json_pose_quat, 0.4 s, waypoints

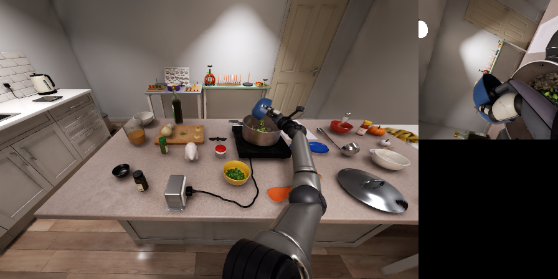R 305 -778 1189, 92 7 38, 21 -92 -34, 0, tips 13 34 103, 17 45 105, 3 40 105, -10 41 101. Base. Head -51 35. Camera 104 -73 1467, 51 -63 -58, -78 -63 0
{"arm": {"position": [0.305, -0.778, 1.189], "rotation": [0.185, -0.553, 0.084, -0.808], "gripper": 0.000, "thumb": [0.013, 0.034, 0.103], "index": [0.017, 0.045, 0.105], "middle": [0.003, 0.040, 0.105], "ring": [-0.010, 0.041, 0.101]}, "base": [0.000, 0.000, 0.000], "head": [-0.895, 0.618]}

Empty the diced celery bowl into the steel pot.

{"arm": {"position": [0.290, -0.788, 1.185], "rotation": [0.228, -0.456, 0.118, -0.852], "thumb": [0.013, 0.070, 0.080], "index": [0.015, 0.019, 0.088], "middle": [0.005, 0.028, 0.097]}}
